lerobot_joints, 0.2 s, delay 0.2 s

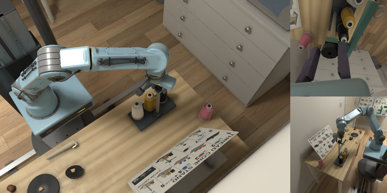R joints -22 33 41 79 -49 91 -79, 435 397 280, 0 0 -100, -90 -43 0, 37. Torso joints 417. Base. Camera 846 40 1228, -37 28 -88, 61 79 -1
{"j1.pos": -21.9, "j2.pos": 32.8, "j3.pos": 41.1, "j4.pos": 78.7, "j5.pos": -48.8, "j6.pos": 91.3, "j7.pos": -79.3, "grip.pos": 51, "t1.pos": 417.1, "forward.pos": 0.0, "left.pos": 0.0, "turn_left.pos": 0.0}

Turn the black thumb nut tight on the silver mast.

{"j1.pos": -16.4, "j2.pos": 35.4, "j3.pos": 49.6, "j4.pos": 78.5, "j5.pos": -55.1, "j6.pos": 93.5, "j7.pos": -122.5, "grip.pos": 51, "t1.pos": 417.3, "forward.pos": 0.0, "left.pos": -0.1, "turn_left.pos": 0.0}
